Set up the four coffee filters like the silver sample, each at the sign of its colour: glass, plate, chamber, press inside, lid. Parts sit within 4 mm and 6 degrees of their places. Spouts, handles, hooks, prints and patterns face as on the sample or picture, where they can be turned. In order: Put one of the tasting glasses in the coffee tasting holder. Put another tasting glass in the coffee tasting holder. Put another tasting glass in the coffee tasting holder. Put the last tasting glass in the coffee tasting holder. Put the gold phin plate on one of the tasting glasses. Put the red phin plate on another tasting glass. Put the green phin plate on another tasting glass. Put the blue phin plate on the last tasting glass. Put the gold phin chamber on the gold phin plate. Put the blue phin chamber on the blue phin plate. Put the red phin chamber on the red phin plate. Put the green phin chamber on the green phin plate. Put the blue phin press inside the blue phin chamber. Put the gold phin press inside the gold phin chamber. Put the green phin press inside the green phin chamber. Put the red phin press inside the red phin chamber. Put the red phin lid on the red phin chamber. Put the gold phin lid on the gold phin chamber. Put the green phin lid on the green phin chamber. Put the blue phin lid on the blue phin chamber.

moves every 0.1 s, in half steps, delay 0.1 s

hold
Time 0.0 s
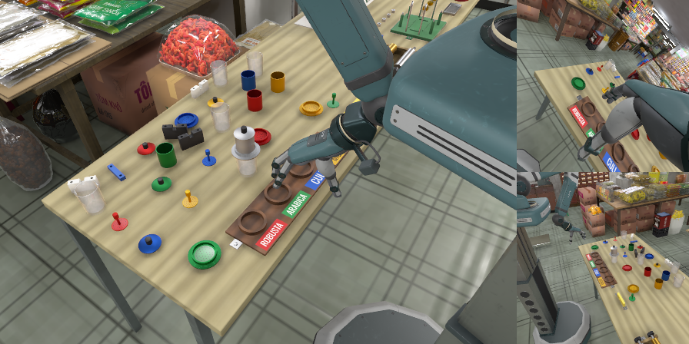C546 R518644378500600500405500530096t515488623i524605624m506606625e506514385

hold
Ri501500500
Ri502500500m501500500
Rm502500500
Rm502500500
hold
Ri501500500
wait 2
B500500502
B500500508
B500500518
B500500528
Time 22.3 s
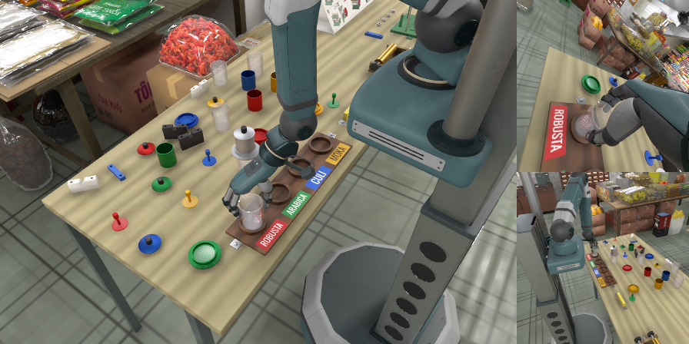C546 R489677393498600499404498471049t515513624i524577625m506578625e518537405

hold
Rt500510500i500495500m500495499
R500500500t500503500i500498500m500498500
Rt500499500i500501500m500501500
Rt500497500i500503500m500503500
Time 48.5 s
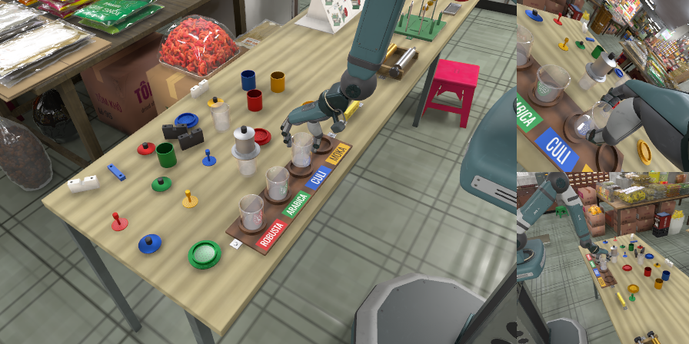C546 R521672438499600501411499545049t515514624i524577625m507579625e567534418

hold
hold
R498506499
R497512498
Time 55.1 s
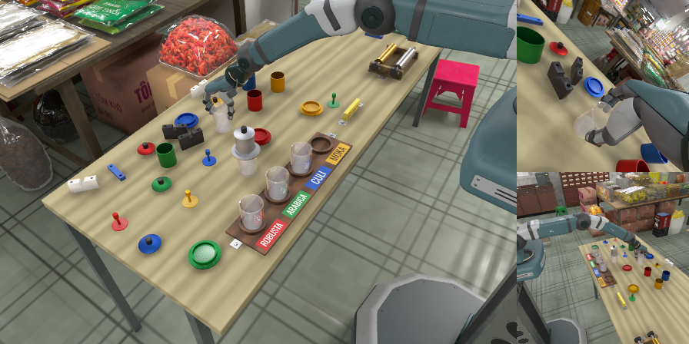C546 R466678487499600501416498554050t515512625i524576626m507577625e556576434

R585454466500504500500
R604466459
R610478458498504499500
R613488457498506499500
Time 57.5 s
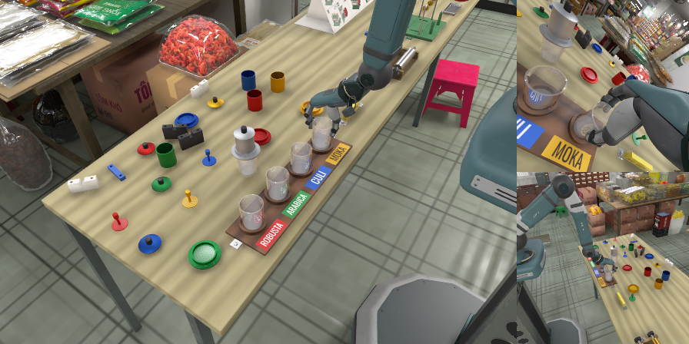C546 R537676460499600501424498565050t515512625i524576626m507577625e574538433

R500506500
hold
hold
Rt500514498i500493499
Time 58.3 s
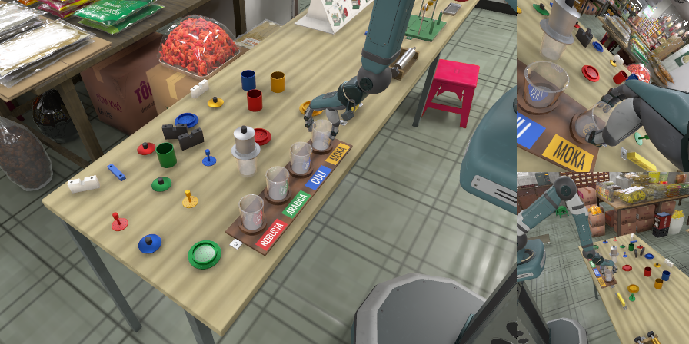C546 R537678460498600501424498565052t515510625i524577626m506577626e573539434

R500498500t500495500i500505500m500505500
R500496500t501484499i500520499m500519499
R500492500t500486500i500518500m500518500
R501480498t500492500m500513500
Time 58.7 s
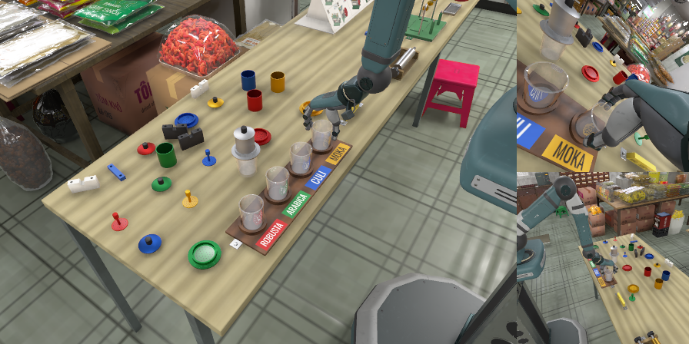C546 R537677460498600501424498565081t515498624i524593626m507593625e574538433

R502468501m500504500
R504456508500502500500
R509452518498504499500
R518466548498512499500
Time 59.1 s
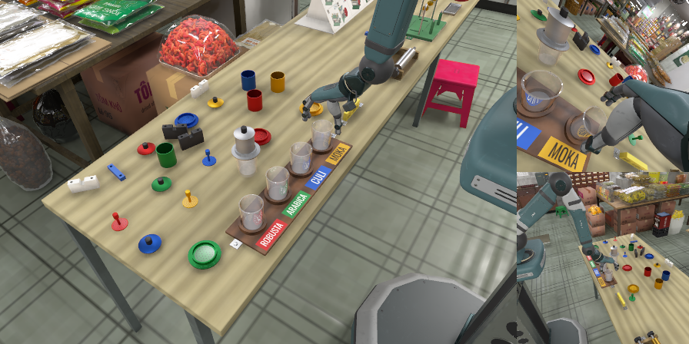C546 R537669461499600501425498566086t515496624i524597626m507597626e578531431

R526486580500518500500
R523512602500520500500
R515530611500520500500
R503542610500516500500
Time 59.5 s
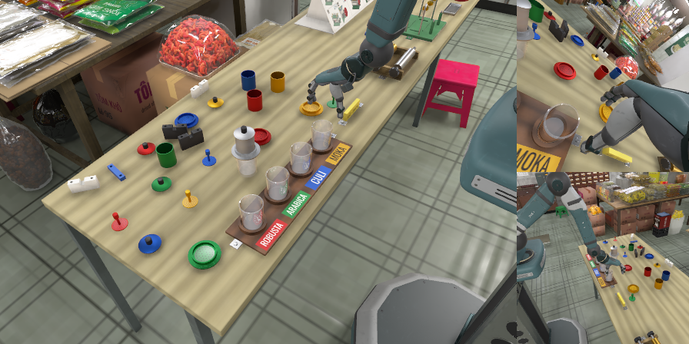C546 R541670480499600501434499575086t515496624i524597626m507597625e583534439

R491548607502512501500
R479554599502508501500
R472554589500506500500
R476546565
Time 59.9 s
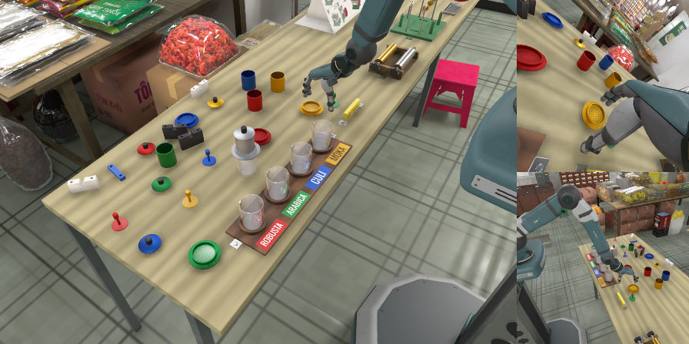C546 R537681500499600500440499580086t515496624i524597626m507597625e581548449

R483536539
R492520516
R497508505502500501500
R499500502
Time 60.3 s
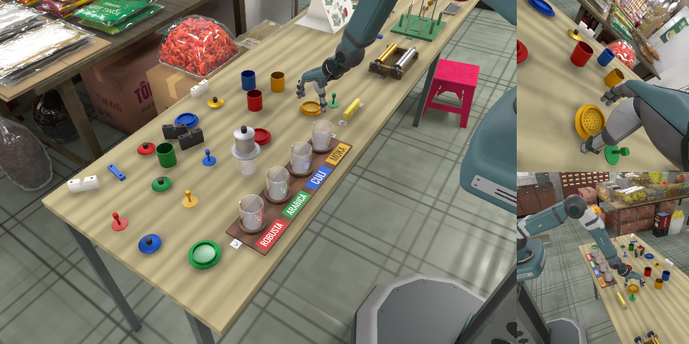C546 R535686505499600501440499580086t515496624i524597626m507597625e580555451

hold
R500502500
R500510500
R500520500
R501526498
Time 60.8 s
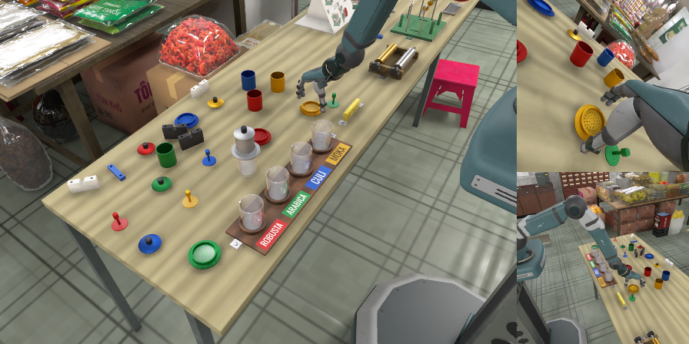C546 R535687505499600501440499580086t515496624i524597626m507597625e580557452

R501526498
R500520500
R499510502
R500504500
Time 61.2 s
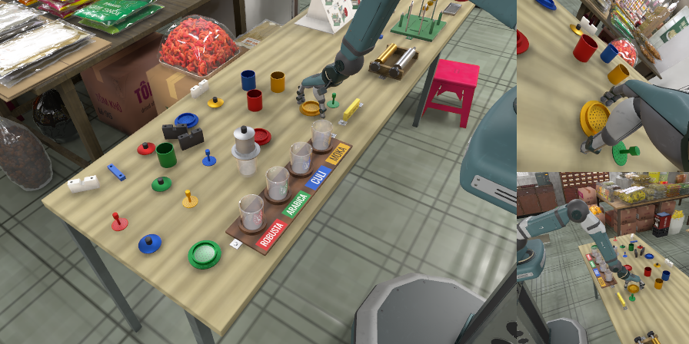C546 R535691505499600501440499580086t515496624i524597626m507597625e579560453

hold
hold
R500504500t500505500i500496500m500495500
R500504500500500500500
Ri500496500m500495500
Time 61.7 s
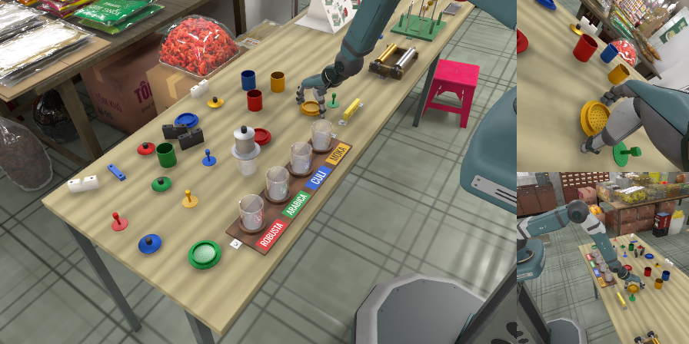C546 R535692505499600501440498580082t515497624i524594626m507595625e579560453

Rt500506500i500496500m500495500
Rt500506500i500496500m500495500
Rt500506500i500496500m500495500
Rt500507500i500496499m500495500
Rt500507501i500496500m500495501
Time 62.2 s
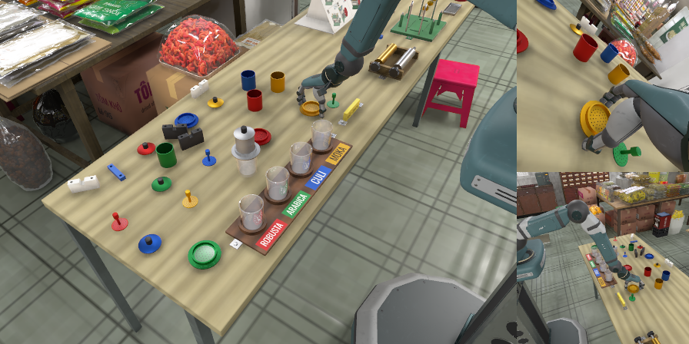C546 R535692505499600501440499580074t515501624i523589626m507590625e579560453

Rt500503500i500501500m500495500
Rm500495500
R501506498t501510501i500495500m500497500
Rt501519500i500490500m500493499
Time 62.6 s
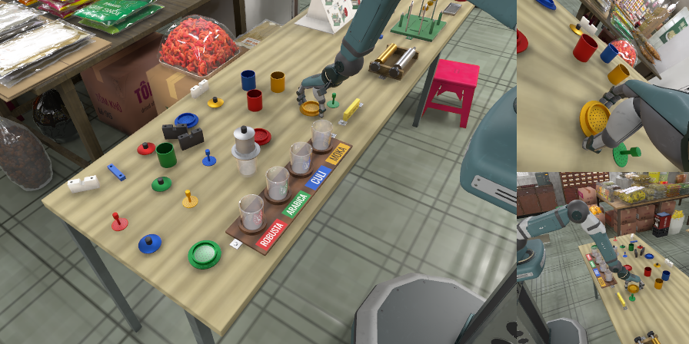C546 R535692505499600501440498580072t515501624i524589625m507588625e579560453

Rt501526500i499487500m500490499
Rt501525499
Rm500490499
hold
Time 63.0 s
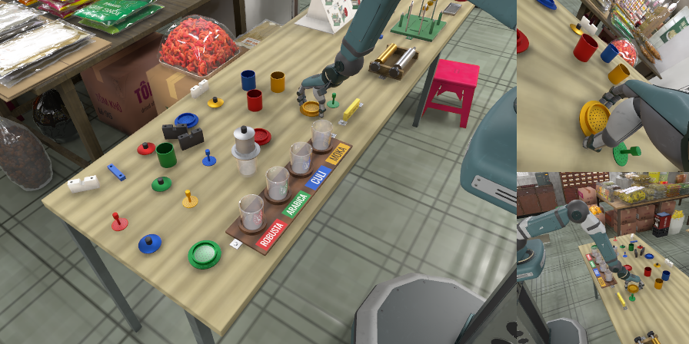C546 R535691505499600501440499580069t515503624i524587626m507587625e579560453

hold
R500504500t502522499i499490499m500491499
R500498500t502521499m500492499
R503478492t501519500i499491500
R508454484m500493499
R518434462502498501500t501518500
R527430441500496500500t501517500i500491500
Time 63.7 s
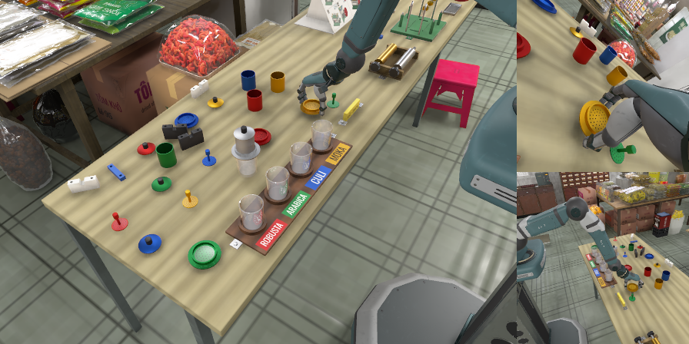C546 R536685503499600501440498580069t515503624i524587625m507587625e580552450

R527430427500494500500
R523434419498494499500t501516500m500493500
R516438412498492499500
R507442406498488499500
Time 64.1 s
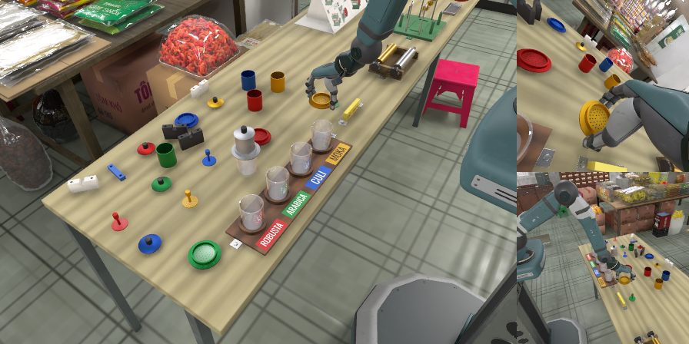C546 R542671488499600502437498578069t515503624i524587625m507587625e584535441

R495450403500484500500
R485462403498482499500
R476486410498482499500i499492500
R473510425498484499500
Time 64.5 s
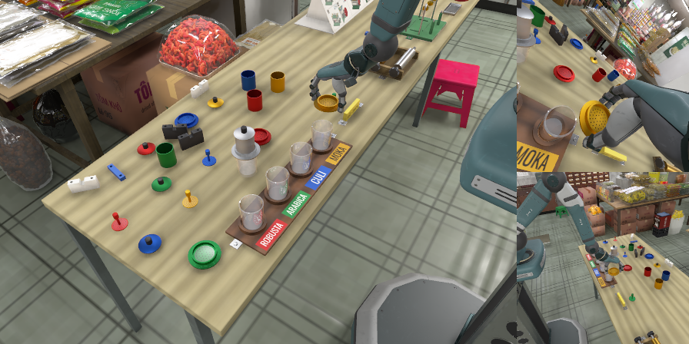C546 R541662469499600502429498570069t515503624i524587625m507587626e584526430

R478528450498488499500
R488532475
R494522491
hold
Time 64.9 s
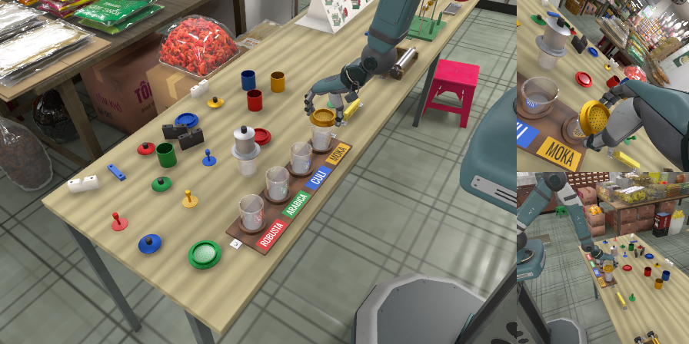C546 R538667460499600501424499565069t515503624i524588625m507587626e579530429

hold
R499500497
hold
R500506500
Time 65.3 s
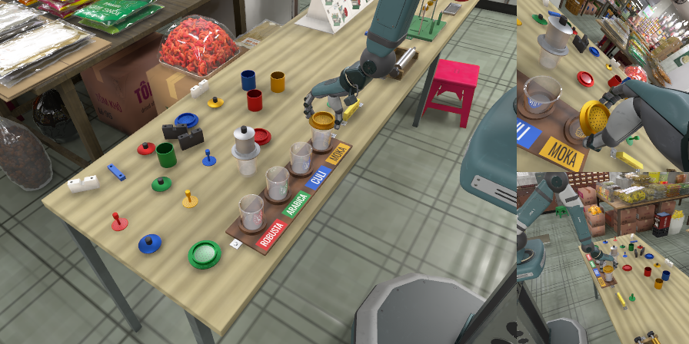C546 R537668460499600501424499565069t515503624i524588625m507587626e579530429

R501510503
R501514503
R500516500502500501500
R500514500
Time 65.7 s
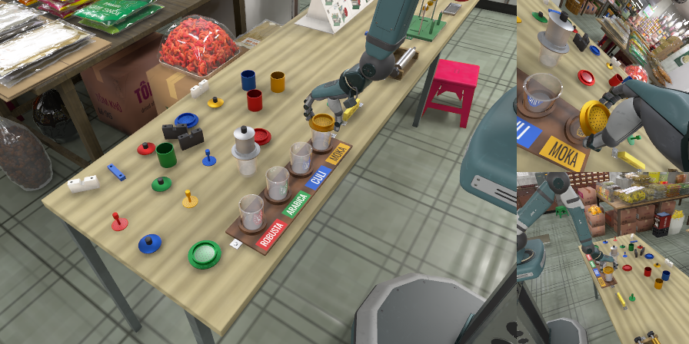C546 R537670460499600501424499565069t515503624i524588625m507587626e577532431

R500510500
R500504500
hold
hold
R500502500t500508500i499496500m500497499
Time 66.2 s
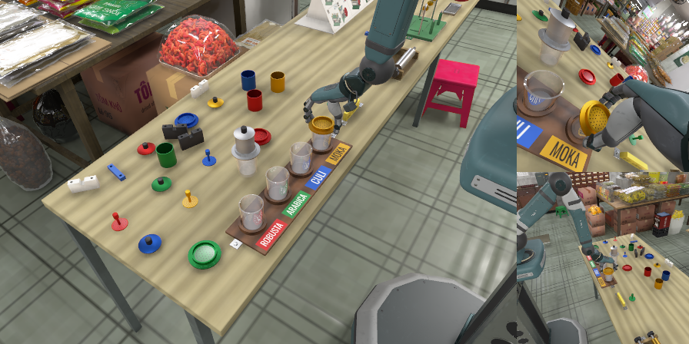C546 R537672460499600501424498565069t515503624i524588625m507587626e577533431

Rt500501500i500499500m500499500
Rt500498500i500502500m500502500
Rt500496500i500504500m500504500
Rt500493500i500508500m500509500
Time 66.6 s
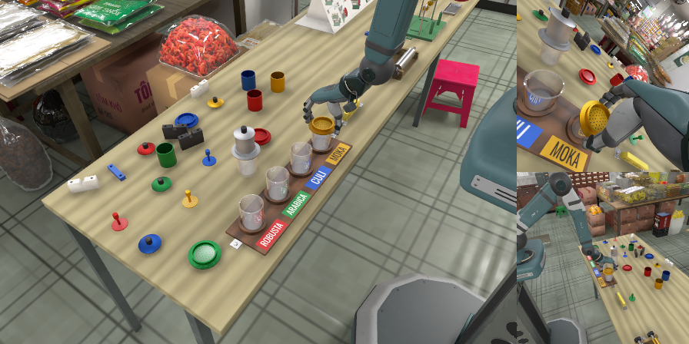C546 R537672460499600501424498565074t515500624i524590625m507590626e576534431

Rt500495500i500508500
Rt500498500i500505500
Rt500501500i500501500
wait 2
R500498500
R500494500
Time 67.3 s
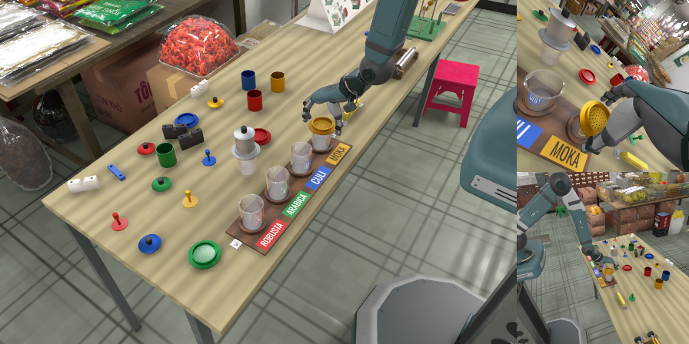C546 R537672460499600501424498565085t515497624i524597625m507597626e576533431

R500486500
R500474500
R498462499
R492454497500498500500
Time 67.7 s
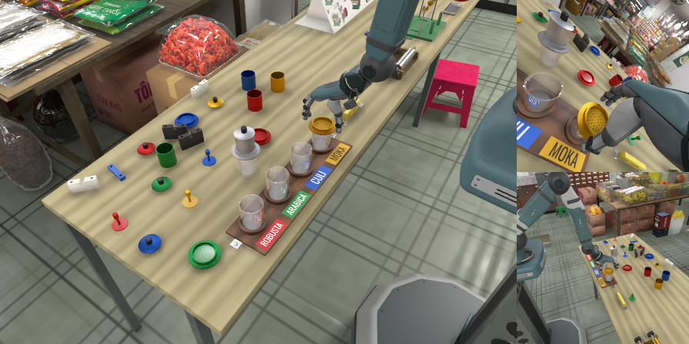C546 R537668460499600501424498565085t515497624i524597625m507597626e579529429

R472458496500494500500
R442472493498490499500
R416492497498488499500
R402514502500488500500
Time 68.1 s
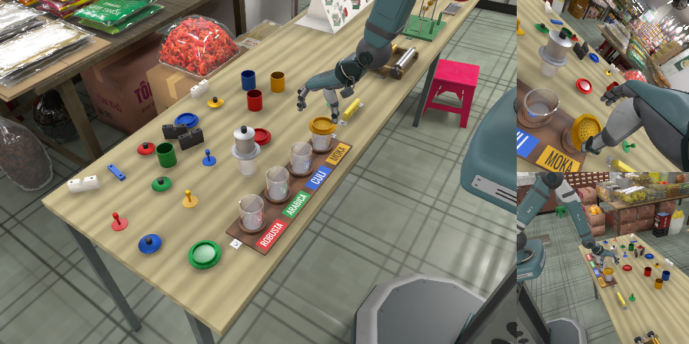C546 R529661459499600501421499561085t515497624i524597625m507597626e579527425

R398530512500490500500
R402540521500492500500
R410548531502494501500
R417556538
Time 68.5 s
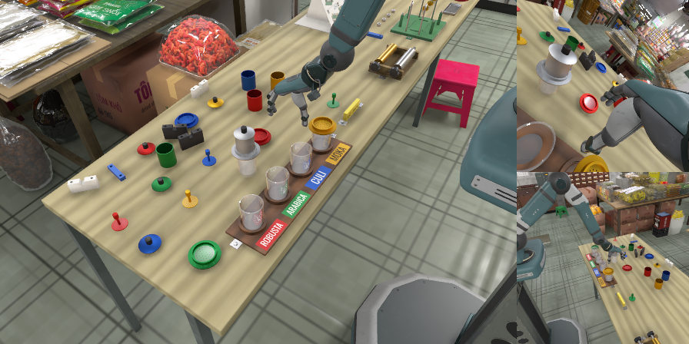C546 R509667462500600500417499555085t515497624i524597625m507597626e568539427

R428560543
R438564545
R457560536
R476550522501502503500
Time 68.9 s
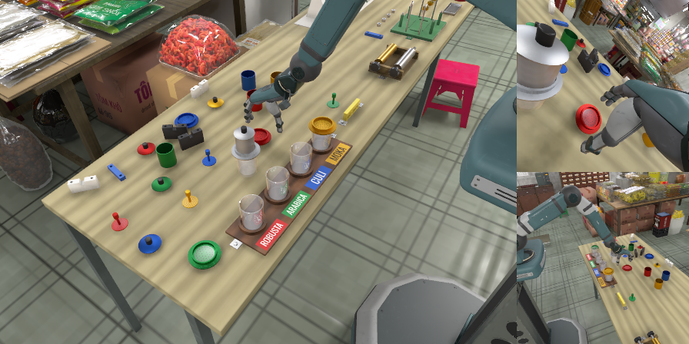C546 R495680471500600501416499555085t515497624i524597625m507597626e561555431

R489532512
hold
R501502503
R502500501500500500500
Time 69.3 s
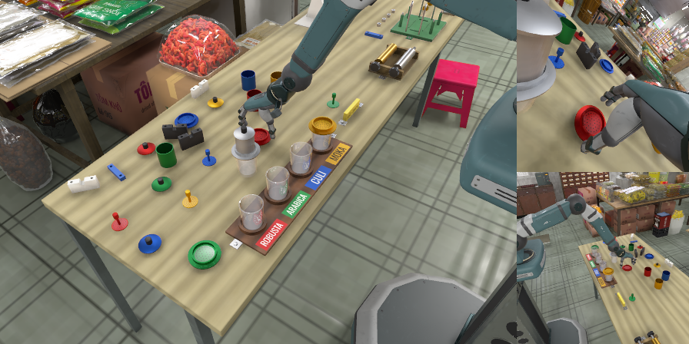C546 R493685473498600501417498555085t515497624i524597625m507597626e560560433

hold
R500500500
R501506498
R501516498
R502524501
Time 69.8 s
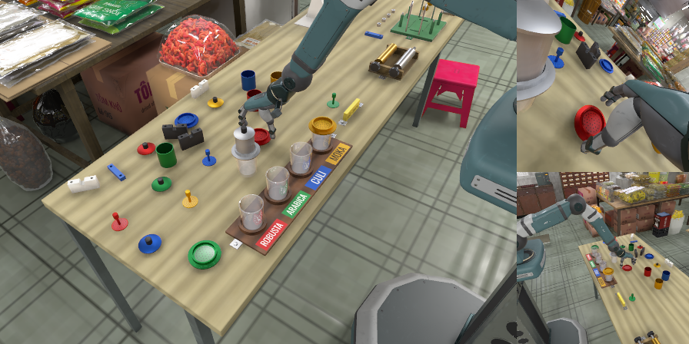C546 R493686473499600501417498555085t515497624i524597625m507597626e560561433

R502528501
R500524500
R500516500
R500508500
